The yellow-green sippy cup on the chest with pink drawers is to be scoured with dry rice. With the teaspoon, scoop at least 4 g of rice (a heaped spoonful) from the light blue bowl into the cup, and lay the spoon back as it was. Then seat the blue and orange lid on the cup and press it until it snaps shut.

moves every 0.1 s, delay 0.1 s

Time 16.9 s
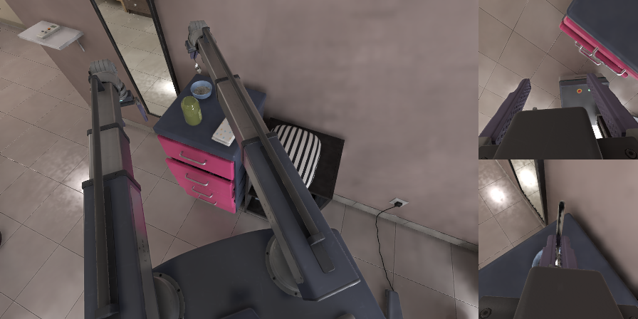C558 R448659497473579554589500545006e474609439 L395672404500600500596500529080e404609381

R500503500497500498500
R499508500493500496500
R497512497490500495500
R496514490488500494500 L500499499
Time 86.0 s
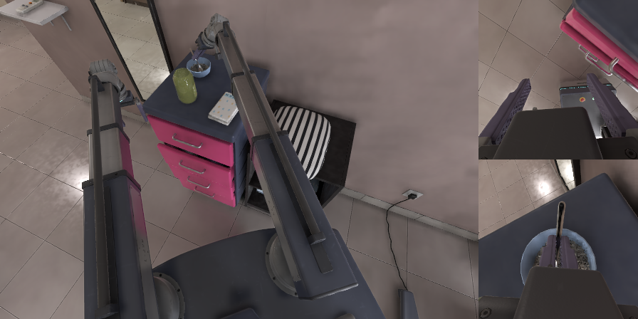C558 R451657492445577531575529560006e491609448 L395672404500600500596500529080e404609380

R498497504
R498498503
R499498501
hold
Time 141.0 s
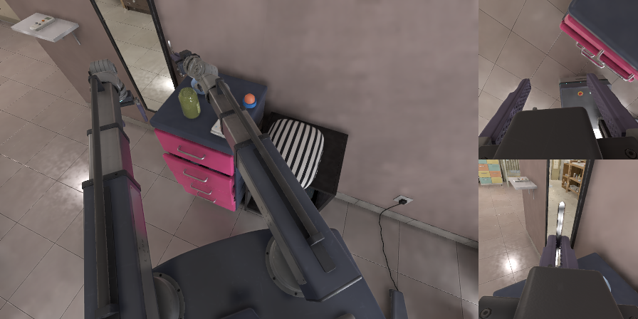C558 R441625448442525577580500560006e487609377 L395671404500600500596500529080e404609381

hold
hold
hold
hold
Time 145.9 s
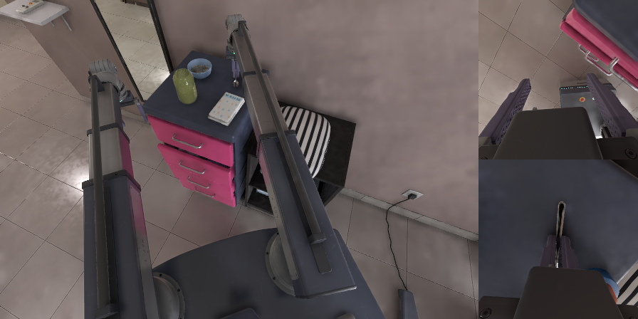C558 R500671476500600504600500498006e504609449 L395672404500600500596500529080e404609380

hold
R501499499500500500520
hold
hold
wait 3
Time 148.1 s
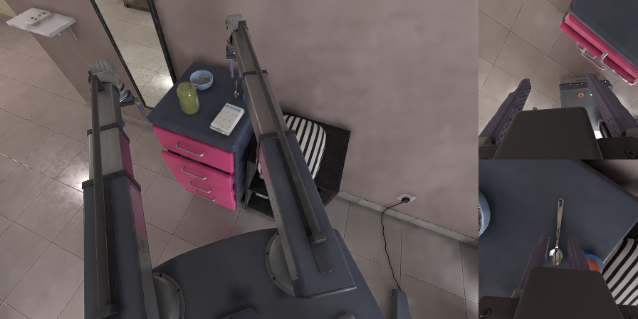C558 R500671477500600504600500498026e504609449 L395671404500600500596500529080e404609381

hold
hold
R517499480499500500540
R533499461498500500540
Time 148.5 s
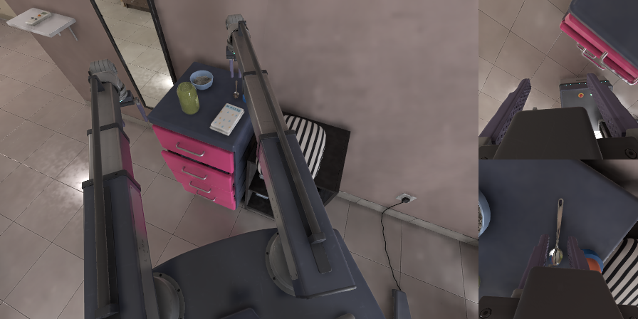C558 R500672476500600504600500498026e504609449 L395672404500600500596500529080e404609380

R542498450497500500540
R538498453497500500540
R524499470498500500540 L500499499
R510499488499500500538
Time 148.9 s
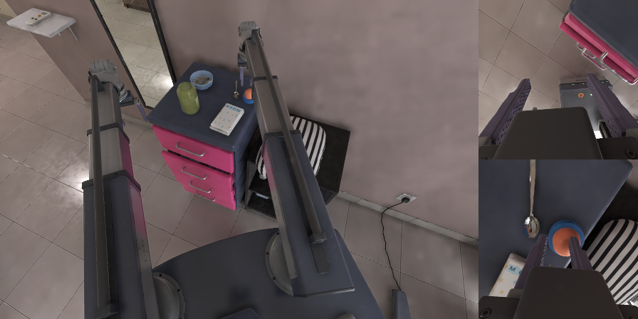C558 R514671460500600501600500498036e517609434 L395671404500600500596500529080e404609381

hold
R499499500
hold
hold
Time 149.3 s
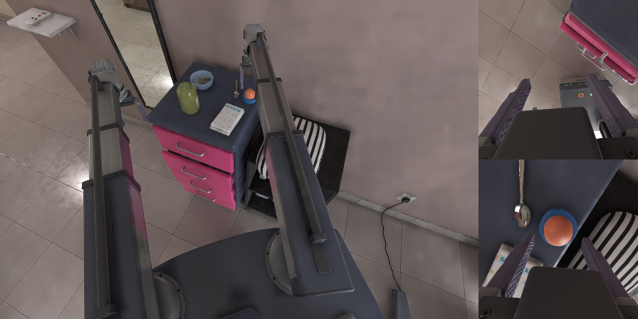C558 R517672457500600500600500498072e519609432 L395672404500600500596500529080e404609380

hold
R500501500 L500501499
R500508499e500509500 L500508499e500509500
R500517499e500517500 L500517499e500517500
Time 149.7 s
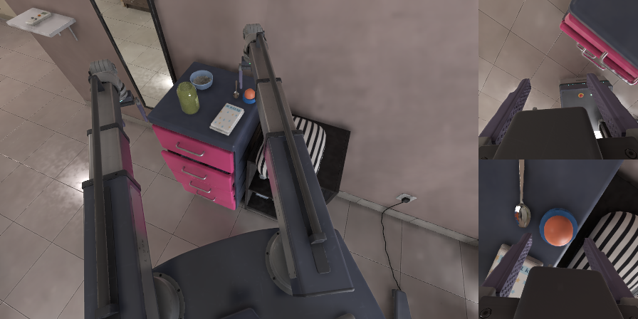C558 R516672457500600500600500498074e519608432 L395671404500600500596500529080e404608381

R500523499e500523500 L500523499e500523500
R500523500e500524500 L500523499e500524500
R500518499e500520500 L500518499e500520500
R500510499e501511500 L500510499e500511500
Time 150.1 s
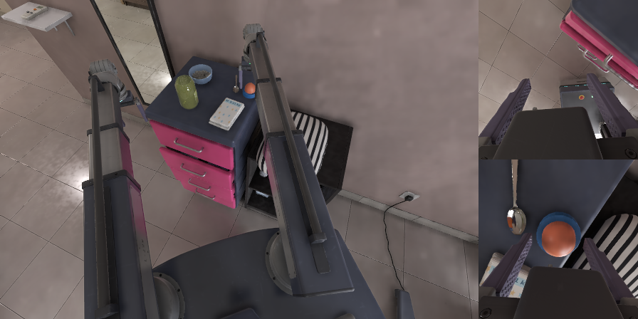C558 R516672457500600500600500498074e519608432 L395672404500600500596500529080e404608380

hold
hold
R500498499500500500496
hold
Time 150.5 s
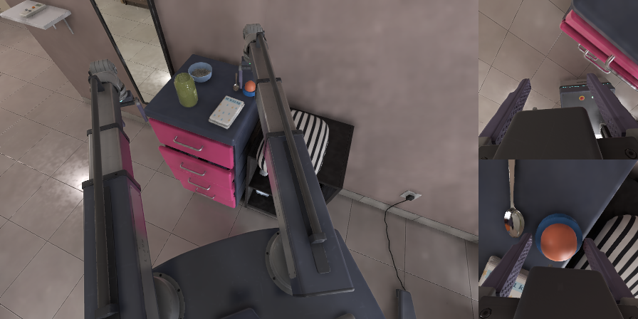C558 R516672457500600500600500498074e519609432 L395671404500600500596500529080e404609380

hold
hold
R500499499500500500496
R501499499500500500496
R501499499500500500496
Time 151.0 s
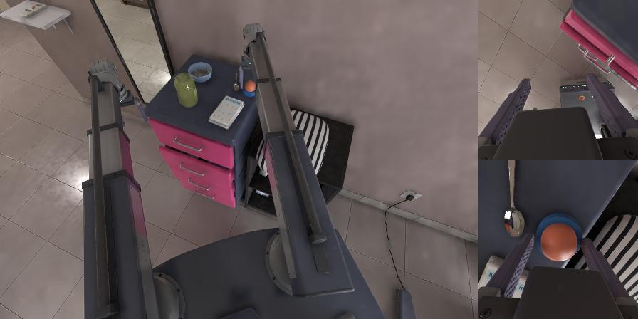C558 R516672457500600500600500498068e519609432 L395671404500600500596500529080e404609380

R500499500500500500496
R500499500500500500496
R500499499500500500496
R500499499501500500496
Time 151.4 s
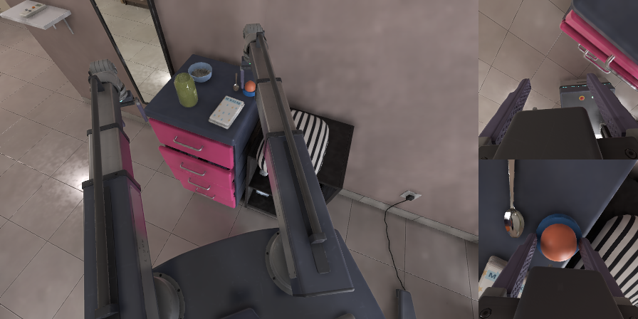C558 R516672457500600500600500498060e519609432 L395671404500600500596500529080e404609380

R500499499501500500496
R500499499500500500496
R500499499500500500496
R500499499500500500496
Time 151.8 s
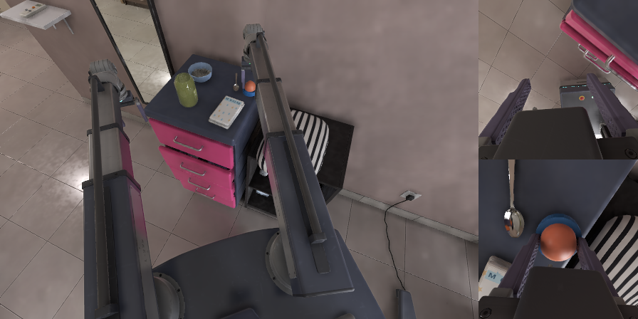C558 R516672457500600500600500498052e519609432 L395671404500600500596500529080e404609380

hold
hold
R500499499500500500496
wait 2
R500498500 L500498500
R500494500e500496501 L500494500e500496500
R500488499e501489500 L500488499e500489500
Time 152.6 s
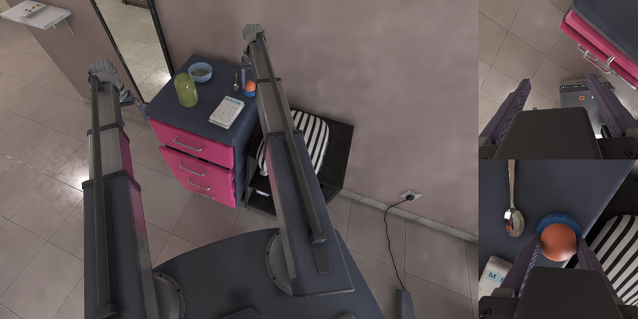C558 R516672457500600500600500498050e519609432 L395671404500600500596500529080e404609380

R500480499e501482500 L501480499e500482500
R500474499e501478500 L500474499e500478500
R500468499e501476500 L500469499e500476500
R500467499e501476500 L500467499e500476500
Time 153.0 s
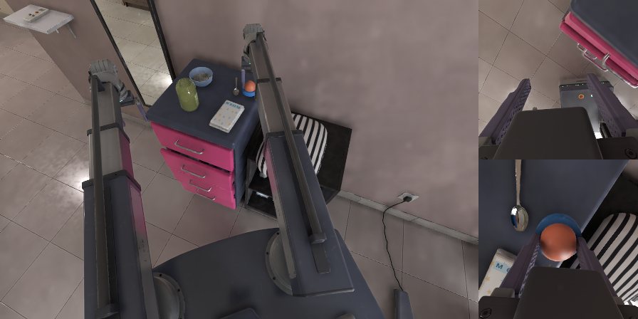C558 R516672457500600500600500498050e519610432 L395671404500600500596500529080e404610381

R500469499e501477500 L500469499e500477500
R500468499e501477500 L500468499e500477500
R500468499e501476500 L500468499e500476500
R500469499e501477500 L500469499e500477500
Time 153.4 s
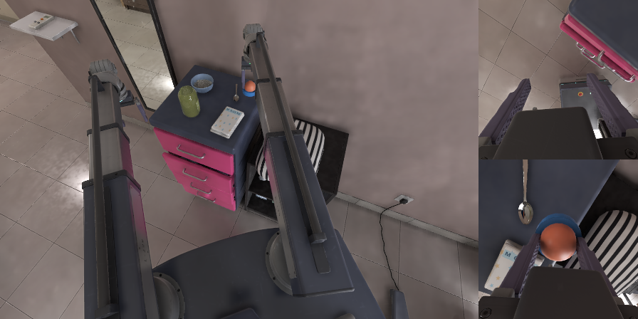C558 R516672457500600500600500498050e519610432 L395671404500600500596500529080e404610380

R500468499e501477500 L500468499e500477500
R500469499e501476500 L500469499e500476500
R500469499e501476500 L500469499e500476500
R500470499e501477500 L500470499e500477500
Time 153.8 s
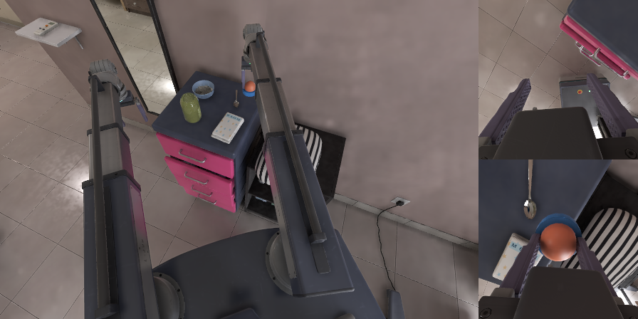C558 R516672457500600500600500498050e519610432 L395671404500600500596500529080e404610380

R500474499e501477500 L500474499e500477500
R500481499e501482500 L500481499e500482500
hold
hold
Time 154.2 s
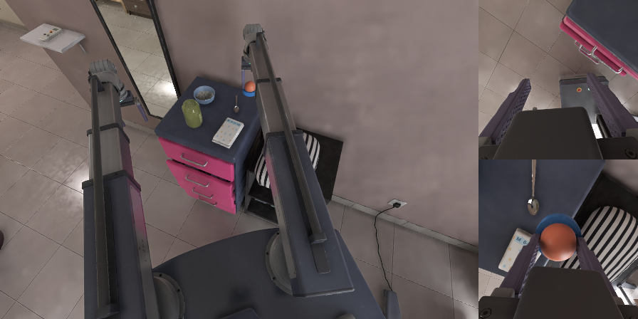C558 R516671457500600500600500498050e519609432 L395671404500600500596500529080e404609381

hold
R493499498
R484498495
R470498492
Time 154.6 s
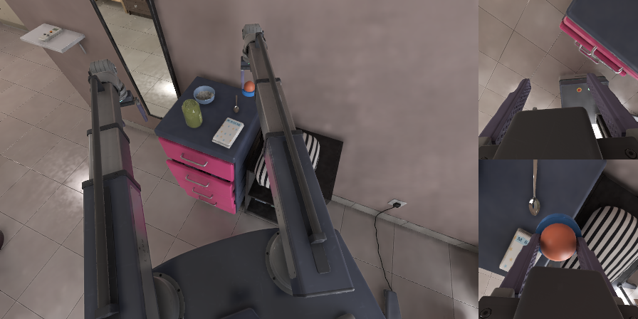C558 R514672456500600500600500498050e518609431 L395671404500600500596500529080e404609380

R460498490
R451498488
R449498487
R447498486
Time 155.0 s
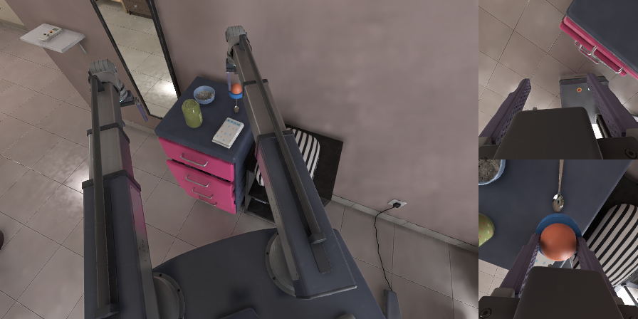C558 R498672453501600500600499498050e505609428 L395672404500600500596500529080e404609380

R446498487500500501500
R446498487
R446498487
R446498486
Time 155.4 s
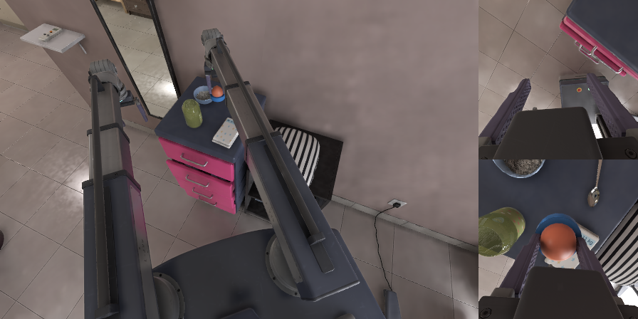C558 R476672448500600500600500498050e486609424 L395672404500600500596500529080e404609380

R448498487
R450498487
R454498489
R465498491
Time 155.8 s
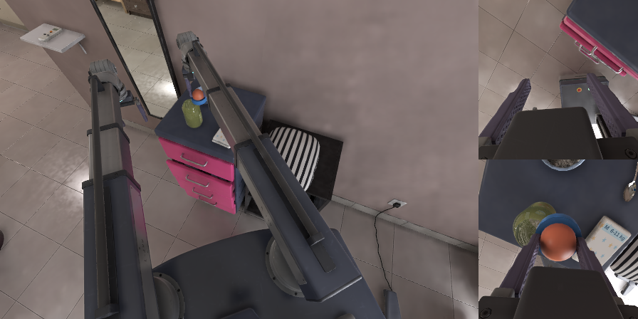C558 R455672443500600500600500498050e468609421 L395672404500600500596500529080e404609380

R477498494
R489498496
hold
hold
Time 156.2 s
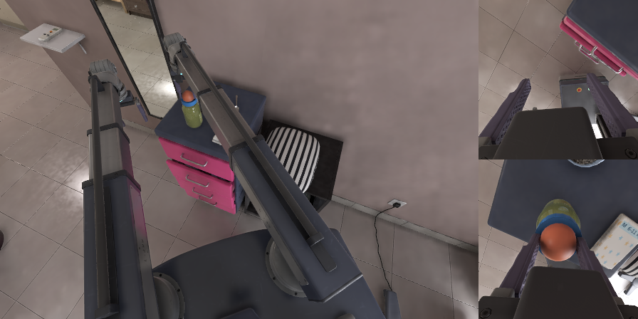C558 R446672441500600500600500498050e458609419 L395672404500600500596500529080e404609380

hold
R501500499 L501500499
R501505499e500506500 L501505499e500506500
R501510499e500511500 L501510500e500511500
R501510500e500511500 L501510500e500511500
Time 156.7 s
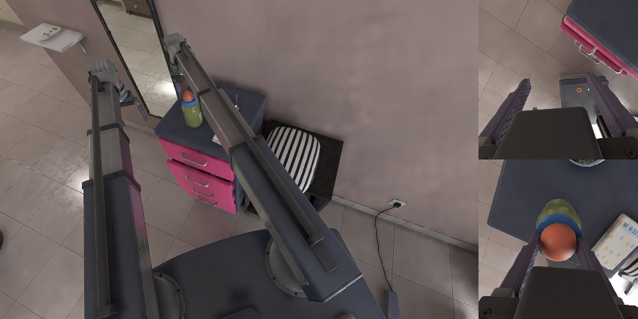C558 R446671441500600500600500498050e458608419 L395671404500600500596500529080e404608380

hold
hold
hold
hold
L500500499
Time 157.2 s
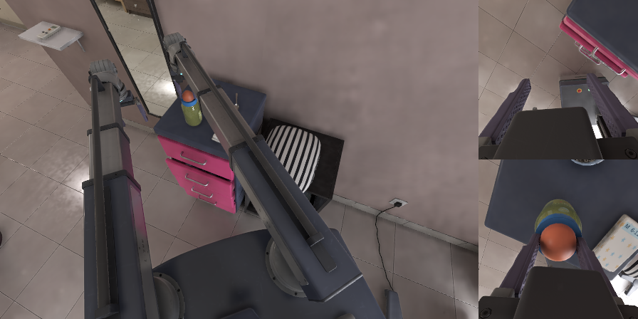C558 R446671441500600500600500498050e458609419 L396671404500600500596500529080e404609381

R500500500
hold
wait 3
R500501500 L500501501
hold
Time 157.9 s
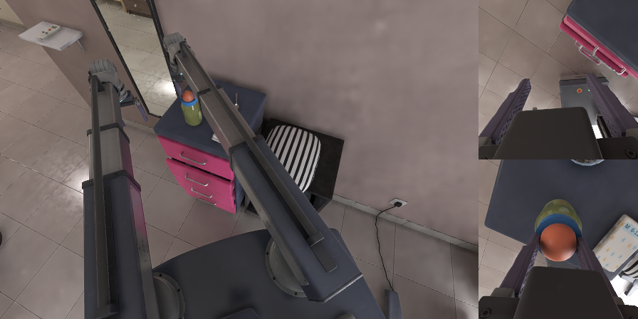C558 R446671442500600500600500498050e458609420 L395671404500600500596500529080e404609381

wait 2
L500500501
R500497500e500497500 L500497501e500497500
R500493500e500492500 L500493501e500492500
R500490500e500491500 L500490501e500491500
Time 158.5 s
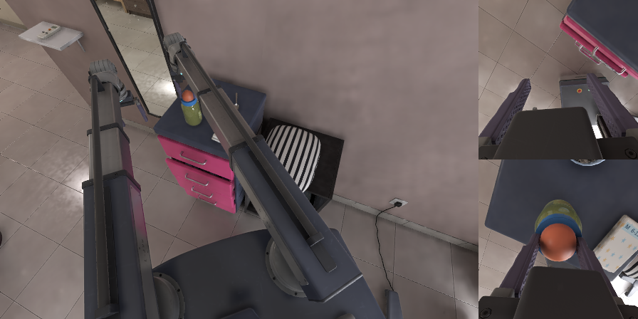C558 R446671442500600500600500498050e458609419 L395671404500600500596500529080e404609381

hold
R501496498
R501499499 L501499499
hold
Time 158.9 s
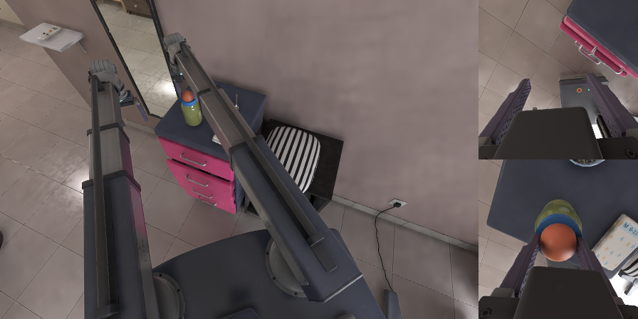C558 R446671441500600500600500498050e458609419 L395671404500600500596500529080e404609381

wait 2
L501499499
R501502499e499504500 L501502499e500504500
R500505499e499507500 L500505499e500507500
R500505499e499507500 L500505499e500507500
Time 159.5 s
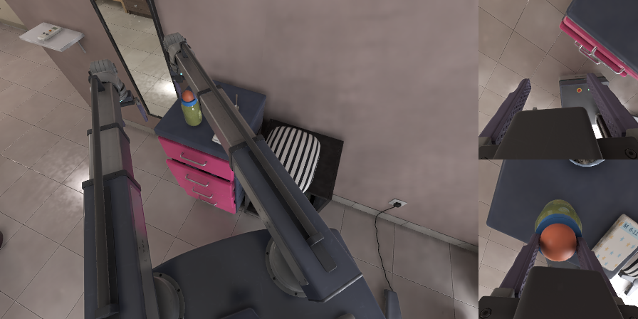C558 R446672441500600500600500498050e458609419 L396672404500600500596500529080e404609381

hold
R501499499
hold
hold
R500499499500500500530
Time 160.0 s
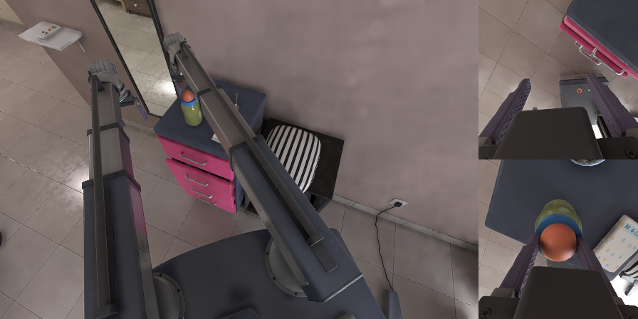C558 R446672441500600500600500498050e458609419 L395672404500600500596500529080e404609381

hold
hold
R501499499
hold
hold
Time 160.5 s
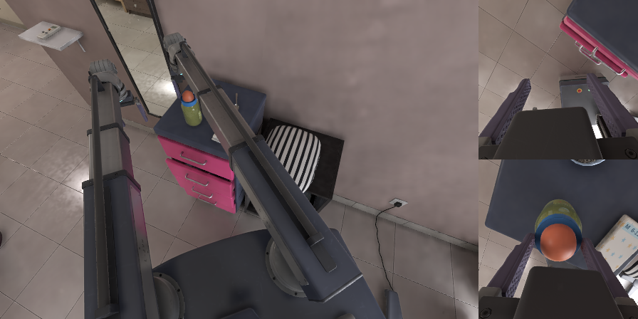C558 R446672441500600500600500498071e458609419 L395672404500600500596500529080e404609381

hold
hold
R500497499 L501497499
R500490499e500492500 L501490499e500492500
R501481499e500483500 L501481499e500483500
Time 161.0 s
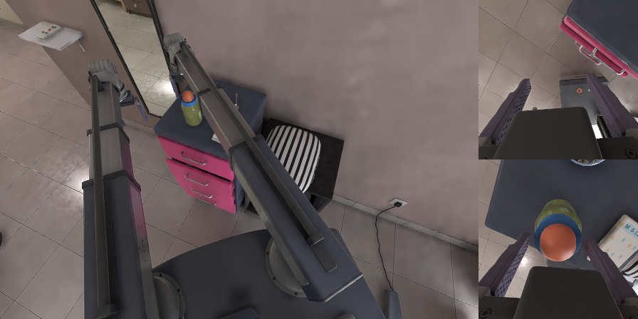C558 R446672441500600500600500498080e458609419 L395672404500600500596500529080e404609381

R501473499e500477500 L500473499e500477500
R501469499e500476500 L500469499e500476500
R500468500e499476500 L500468499e500476500
R500470500e500477500 L501470499e500477500
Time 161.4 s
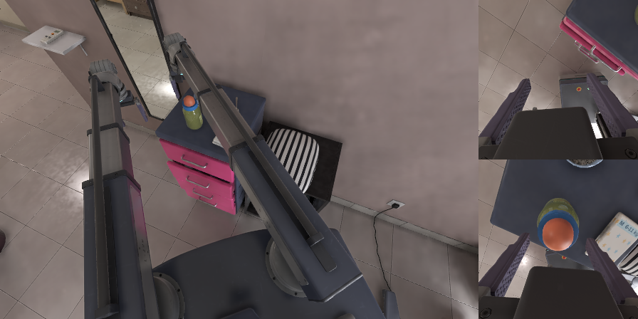C558 R446671441500600500600500498080e458609419 L395671404500600500596500529080e404609381

R501474499e500477500 L501474499e500477500
R501483499e500484499 L501483499e500484500
hold
hold
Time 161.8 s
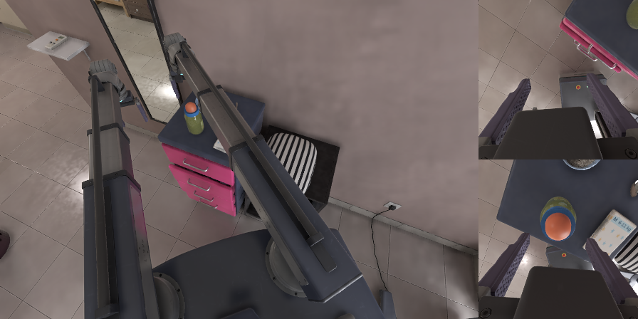C558 R446671441500600500600500498080e458609419 L395671404500600500596500529080e404609380

hold
hold
hold
hold
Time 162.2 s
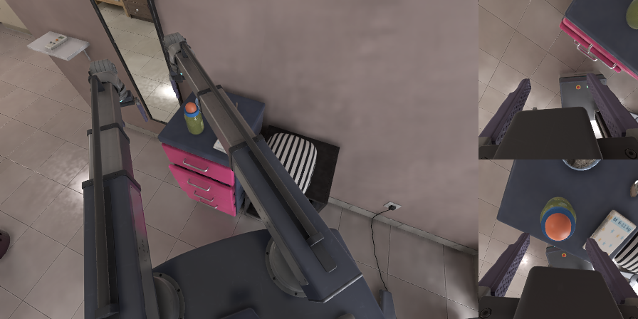C558 R446672441500600500600500498080e458609419 L396672404500600500596500529080e404609380

hold
hold
hold
hold
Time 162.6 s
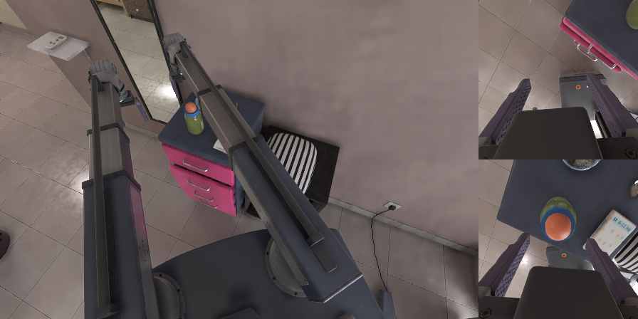C558 R446672441500600500600500498080e458609419 L396672404500600500596500529080e404609380

hold
hold
hold
hold
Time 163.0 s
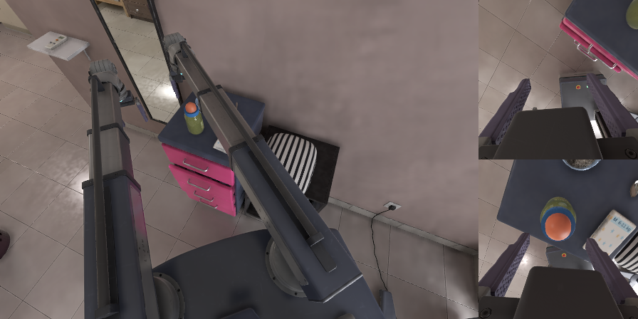C558 R446672441500600500600500498080e458609419 L396672404500600500596500529080e404609380

done
